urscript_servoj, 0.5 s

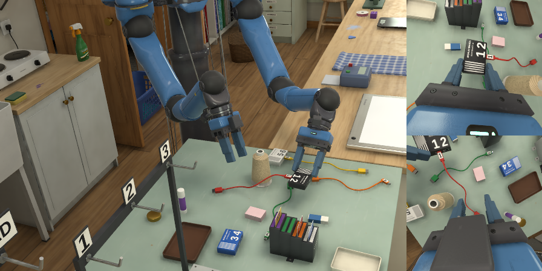R joints -16 46 87 0 -104 -23, 706 -38 150, 45 13 -88, 59 -79 18, 47. L joints 5 46 67 34 -83 135, 779 147 97, 48 -52 -70, -72 -69 2, 50. Torso joints 606. Base. Camera 1882 -352 916, -86 16 -49, 24 97 -9
servoj([-0.2741, 0.7961, 1.5103, 0.0059, -1.8181, -0.4038]) # right
rq_move(128) # right
servoj([0.0803, 0.8011, 1.1743, 0.5979, -1.4427, 2.3515]) # left
rq_move(120) # left
set_torso([0.606])
set_base([0.000, 0.000, 0.0000])

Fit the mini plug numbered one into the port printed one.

servoj([-0.2740, 0.7957, 1.5111, 0.0057, -1.8185, -0.4039]) # right
servoj([0.1789, 0.8268, 0.9486, 0.6357, -1.2708, 2.2470]) # left
rq_move(149) # left
set_base([0.000, 0.000, -0.0005])
